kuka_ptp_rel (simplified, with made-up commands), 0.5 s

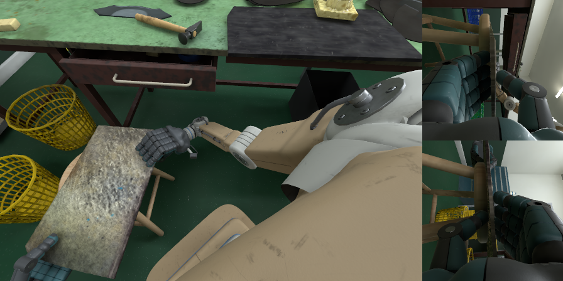R joints 37 14 37 -69 94 60, 541 -52 456, 2 99 12, -1 -12 99, 7, tips 0 -21 180, 43 12 183, 14 12 183, -14 12 183, -43 12 183. L joints 0 34 70 143 -71 57, 463 309 453, 60 -80 4, -2 3 100, 8, tips 0 20 179, 43 -14 184, 14 -14 184, -14 -14 184, -43 -14 184. Torso joints 184. Camera 154 -43 1061, 40 -34 -85, -65 -76 1

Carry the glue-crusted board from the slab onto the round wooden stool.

R: PTP_REL {A1 0.03, A2 0.00, A3 -0.06, A4 0.00, A5 0.00, A6 -0.01}
R: GRIP(26.1)
R: SET_thumb({thumb_x 0.0, thumb_y -5.5, thumb_z 0.3})
R: SET_index({index_x 0.0, index_y 10.9, index_z 0.0})
R: SET_middle({middle_x 0.0, middle_y 10.9, middle_z 0.0})
R: SET_ring({ring_x 0.0, ring_y 10.9, ring_z 0.0})
R: SET_little({little_x 0.0, little_y 10.9, little_z 0.0})
L: GRIP(26.2)
L: SET_thumb({thumb_x 0.0, thumb_y 5.9, thumb_z 1.2})
L: SET_index({index_x 0.0, index_y -10.7, index_z -0.2})
L: SET_middle({middle_x 0.0, middle_y -10.7, middle_z -0.2})
L: SET_ring({ring_x 0.0, ring_y -10.7, ring_z -0.2})
L: SET_little({little_x 0.0, little_y -10.2, little_z -0.2})
